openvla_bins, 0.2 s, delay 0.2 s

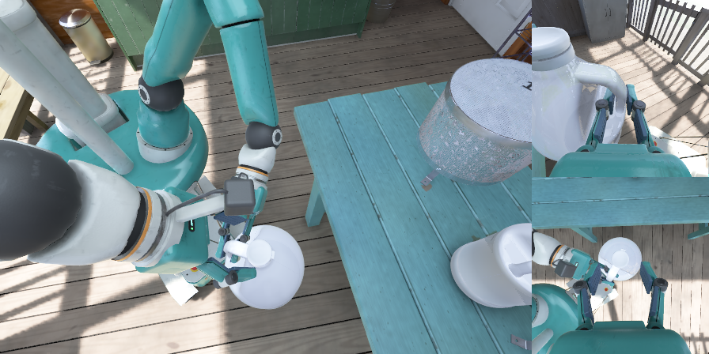R -35 90 341, 53 33 78, 19 85 -49, 64. L -69 141 486, -28 96 -9, -95 -26 19, 17. Camera 741, -5 -49 -87

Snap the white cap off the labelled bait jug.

135 135 144 128 128 128 170 128 128 128 128 128 128 0
